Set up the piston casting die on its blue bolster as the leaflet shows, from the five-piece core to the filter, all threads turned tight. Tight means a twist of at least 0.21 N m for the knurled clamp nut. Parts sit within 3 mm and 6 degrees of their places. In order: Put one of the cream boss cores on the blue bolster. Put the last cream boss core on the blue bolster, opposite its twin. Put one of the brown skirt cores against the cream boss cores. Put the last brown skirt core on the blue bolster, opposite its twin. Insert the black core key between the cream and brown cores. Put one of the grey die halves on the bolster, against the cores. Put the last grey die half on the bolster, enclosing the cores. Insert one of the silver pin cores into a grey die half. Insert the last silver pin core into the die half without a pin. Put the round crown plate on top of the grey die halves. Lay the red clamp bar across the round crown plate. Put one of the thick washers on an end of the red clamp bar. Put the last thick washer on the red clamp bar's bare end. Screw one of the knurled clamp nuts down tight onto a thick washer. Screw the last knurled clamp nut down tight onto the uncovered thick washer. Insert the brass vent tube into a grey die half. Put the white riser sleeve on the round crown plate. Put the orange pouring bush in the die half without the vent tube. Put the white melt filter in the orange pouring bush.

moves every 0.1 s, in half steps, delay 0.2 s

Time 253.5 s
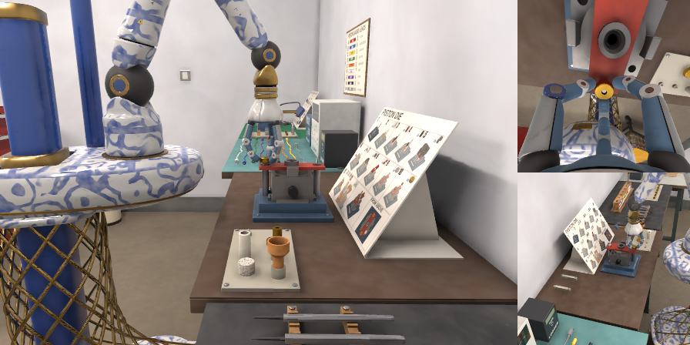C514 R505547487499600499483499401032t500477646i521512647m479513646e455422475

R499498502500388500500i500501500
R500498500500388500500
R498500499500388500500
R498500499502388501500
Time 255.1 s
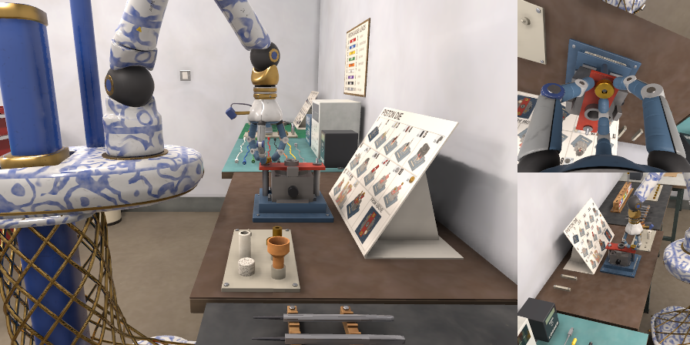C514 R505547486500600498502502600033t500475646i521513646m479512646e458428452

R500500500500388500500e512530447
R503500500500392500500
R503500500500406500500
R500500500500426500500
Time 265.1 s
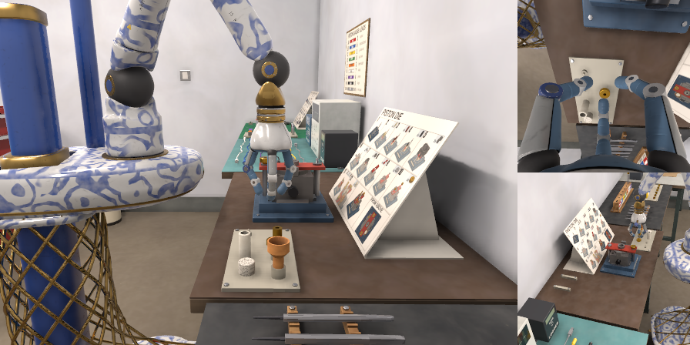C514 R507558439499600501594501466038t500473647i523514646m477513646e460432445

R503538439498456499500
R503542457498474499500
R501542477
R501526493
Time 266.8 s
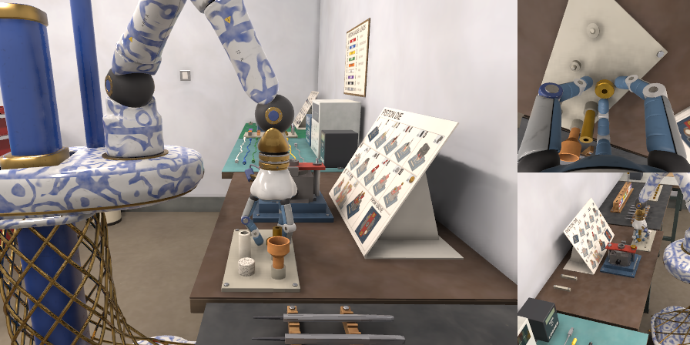C514 R508576424499600500600501505038t500473647i523514646m477513646e468445432

hold
Rt500505500m504498500
Rt500505500i496498500m504498500
Rt500505500i496498500m504498500
Rt500505500i499500500m501500500
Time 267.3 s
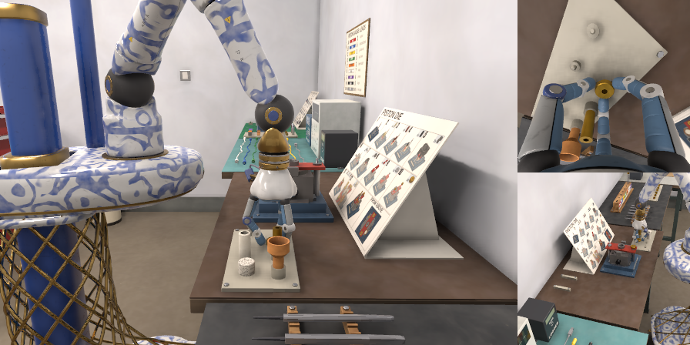C514 R508576424499600500600501505029t500478647i520511646m480511647e468445432

Rt500502498i496498498m504498498
Rt500505497i492495496m508495496
Rt500508496i488493494m512492494
Rm512493495
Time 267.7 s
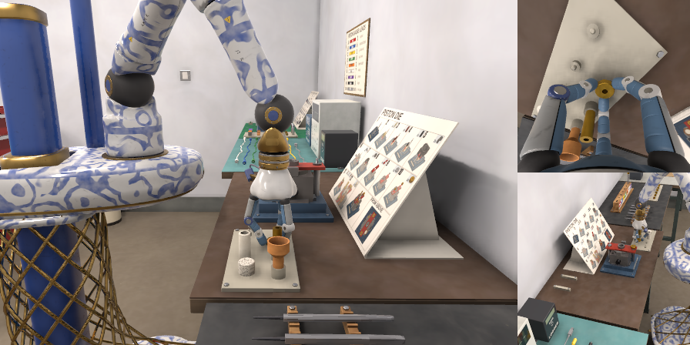C514 R508576424499600500600501505026t500481647i519511647m481511647e468445432

Ri490494495m511494495
Rm511495495
hold
hold
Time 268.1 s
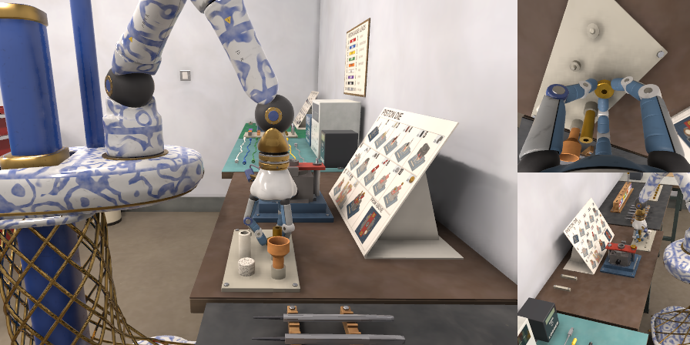C514 R508576424499600500600501505024t500481646i518510646m482510646e468445432

R500480500
R503460503500498500500
R512446516500486500500
R525444529500472500500
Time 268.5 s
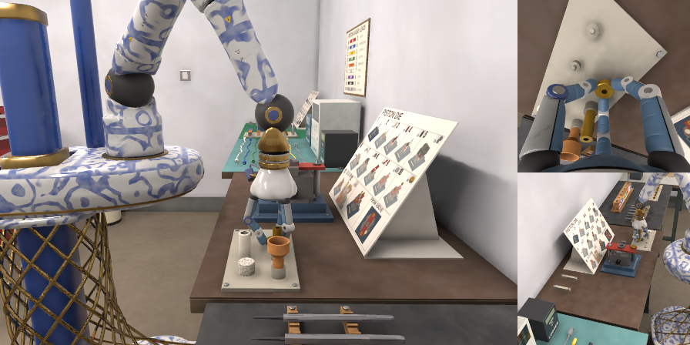C514 R508574424499600500600501505024t500481646i518510646m482510646e466442433

R535452539500454500500
R538466541500440500500
R538476541502432501500e502504494
R537478537502428501500e502508489
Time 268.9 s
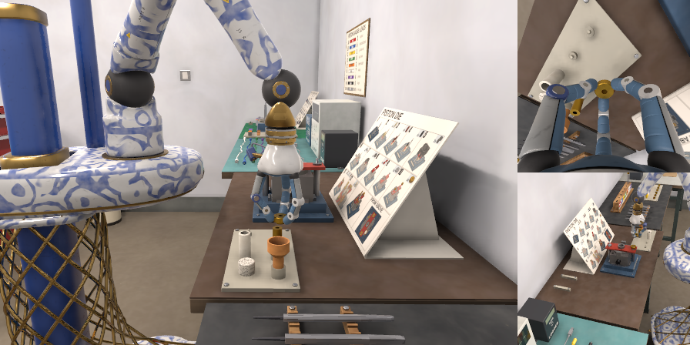C514 R514563430500600499595501530024t500481646i518510646m482510646e463438437

R534478535500428500500e502508491
R532478536500430500500
R530478539500430500500
R530478539500428500500
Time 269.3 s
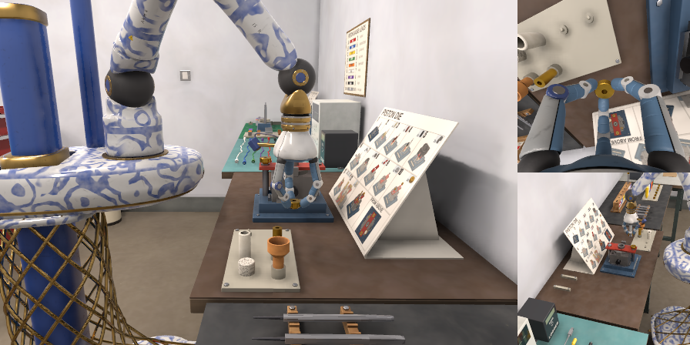C514 R521558438499600499568501574024t500481646i518510646m482510646e464440435

R528478541501428498500
R528478541501428498500
R526478541500430500500
R523480544500430500500
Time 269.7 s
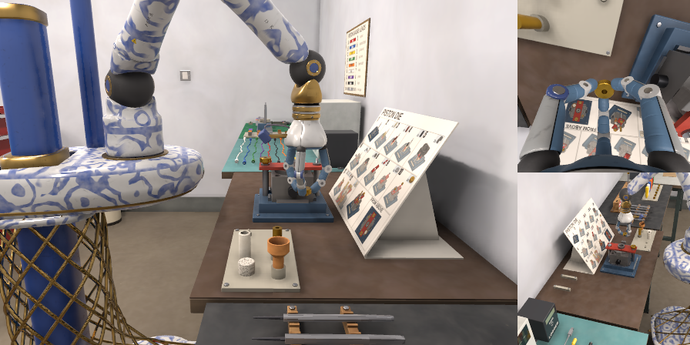C514 R527554446500600499521501598024t500481646i518510646m482510646e466441434

R522478545500428500500e511514491
R520478544500428500500
R517478544501430498500
R516478548503430500500
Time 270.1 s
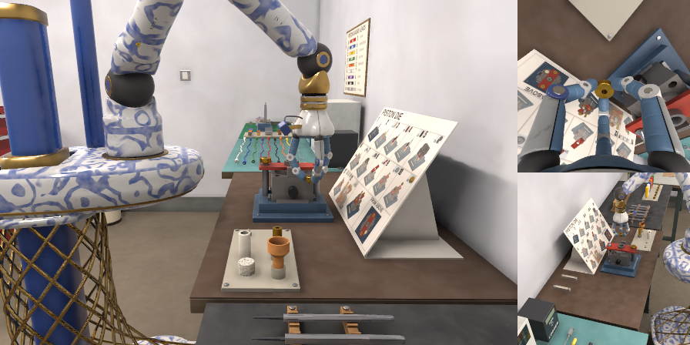C514 R532549455501600498469502595024t500481646i518510646m482510646e468444433

R513478549502428501500
R512478547500428500500
R512478547501430498500
R511478549501430498500
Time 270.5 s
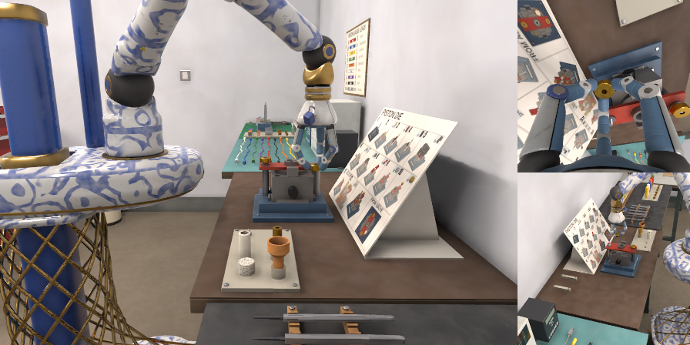C514 R536544465501600499425501567024t500481646i518510646m482510646e471446433

R511476555500432500500e521518503
R510476559500438500500
R510478559502452501500
R508486552502470501500
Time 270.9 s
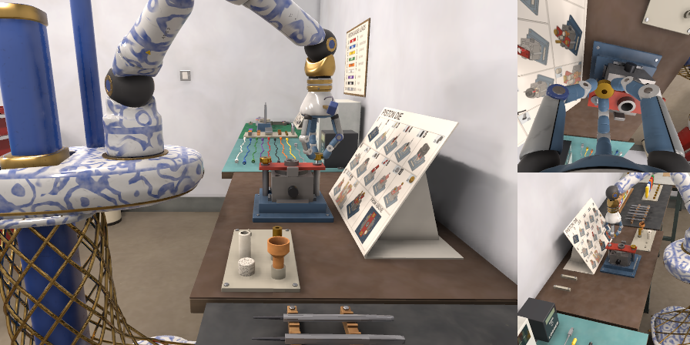C514 R538539476501600500403501522024t500481646i518510646m482510646e475449434

R507504535500484500500
R503522518
R500520506
hold
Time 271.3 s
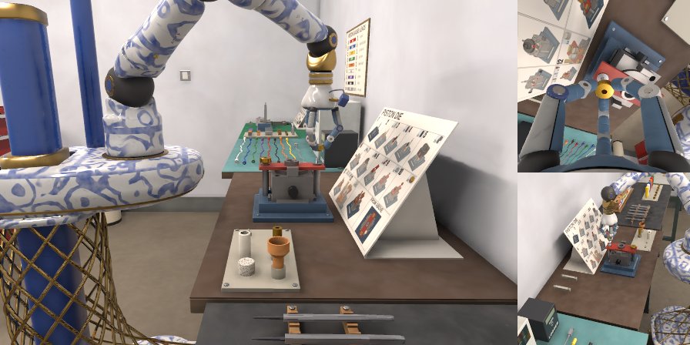C514 R540538485501600500400501502024t500481646i518510646m482510646e479451438

hold
R500498500
hold
R500502500501500498500
R499508502
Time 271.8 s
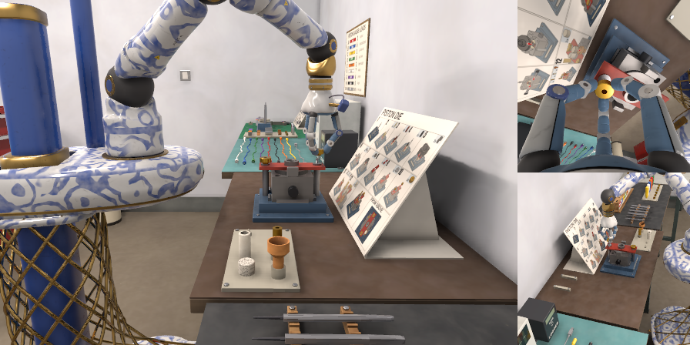C514 R540540485501600500400501502024t500481646i518510646m482510646e480452438

R500510500
R500510500
R500510500
R500510500
